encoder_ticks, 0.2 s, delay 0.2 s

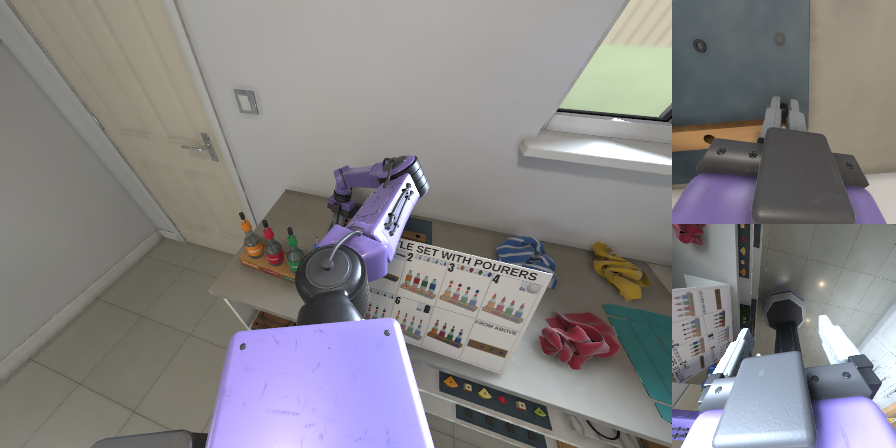R joints 143 19 59 83 104 110 -166, 483 -72 433, 0 0 -100, 0 -100 0, 94. L joints 99 49 -60 73 80 -75 145, 124 722 38, -12 -16 -98, -79 61 0, 13. Torso joints 826. Base. Head 85 46. Camera 57 82 703, 6 69 -72, 100 -9 0
3671,2264,2722,2990,3227,3300,164,94,3179,2603,1364,2877,2958,1199,3697,13,826,0,0,2048,3015,2569

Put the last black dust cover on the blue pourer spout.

3672,2263,2722,2988,3227,3302,163,94,3325,2474,1191,3097,2982,1142,3650,0,825,0,0,2048,3013,2568
